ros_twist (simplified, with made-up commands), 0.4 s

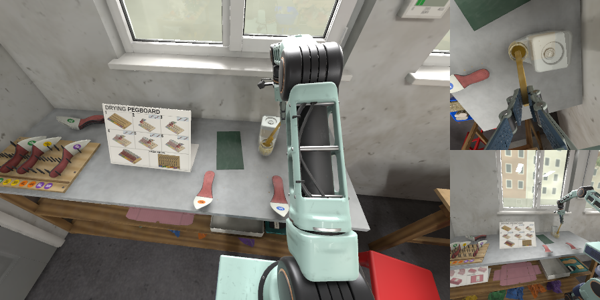R 666 -50 241, 0 -25 -97, 100 -5 1, 13. Base. Head 6 49. Camera -2 143 763, 66 7 -75, 10 -99 0

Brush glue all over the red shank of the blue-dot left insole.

twist: {linear: {x: 0.001, y: 0.004, z: 0.009}, angular: {x: -0.02, y: 0.00, z: 0.00}}
gripper: {position: 0.009}
cmd_vel: {linear: {x: 0.000, y: 0.000}, angular: {z: 0.000}}
head: {pan: 0.00, tilt: 0.00}
